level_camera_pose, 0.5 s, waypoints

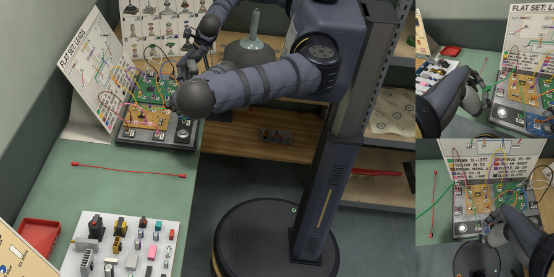R 3 957 1377, 15 81 -56, -76 46 46, 12, tips 15 28 125, 15 66 126, 7 44 74, -10 40 66, -22 39 60. L -30 930 1224, -19 87 46, 87 -6 48, 1, tips 18 -34 106, 19 -57 107, 7 -45 62, -10 -43 56, -22 -42 51. Base. Camera 1899, 5 65 76, 100 -7 0
R501739594515581444424546546012t500500500i500500500m500500500r500500500l500500500 L492733556481587546587494548001t500500500i500500500m500500500r500500500l500500500 B500500500

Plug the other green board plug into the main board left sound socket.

R497726572521562425465577554012i499500500 L492733556476586544585497553000t500494497i501506497l501501501
